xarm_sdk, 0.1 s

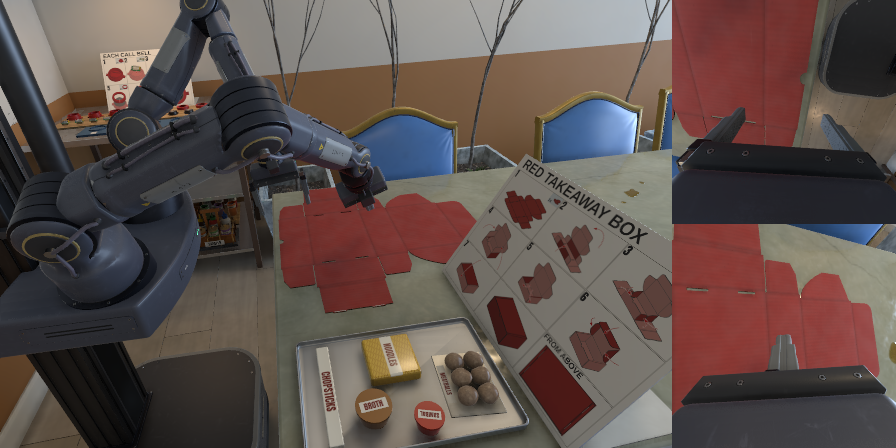R 605 98 78, 29 50 -81, 94 1 34, 0. L 390 137 87, 14 1 -99, -99 -1 -14, 110. Base. Camera 421 -770 571, 9 85 -52, 99 -14 -5
right.set_servo_cartesian([604.9, 98.2, 77.8, 157.2, -28.0, 101.7])
right.set_gripper_position(0)
left.set_servo_cartesian([390.2, 136.5, 86.6, -172.1, 0.3, -89.5])
left.set_gripper_position(850)
base.move(0.0, 0.0, 0.0)

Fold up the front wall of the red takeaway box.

right.set_servo_cartesian([604.8, 97.7, 78.2, 157.2, -28.0, 101.7])
left.set_servo_cartesian([390.2, 136.2, 86.7, -172.1, 0.3, -89.6])
base.move(-0.1, 0.1, 0.0)
